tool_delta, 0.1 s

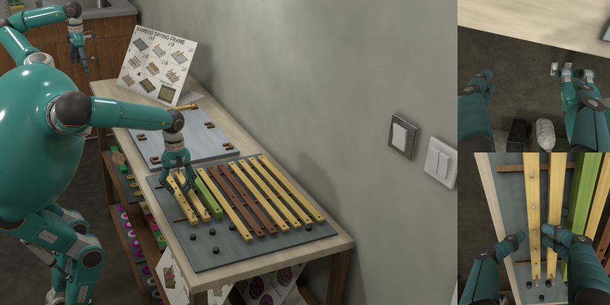R -156 899 1398, 3 100 2, 92 -4 39, 25, tips 0 -22 145, 12 20 147, -12 21 146. L -631 767 2163, 0 100 0, 51 0 -86, 126, tips 0 75 145, 12 -74 147, -12 -74 147. Base. Camera 958, 0 48 88, 100 0 0

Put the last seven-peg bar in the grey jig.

R501500505500500501500t500500500i500500500m500499500 L500500500 B500500500
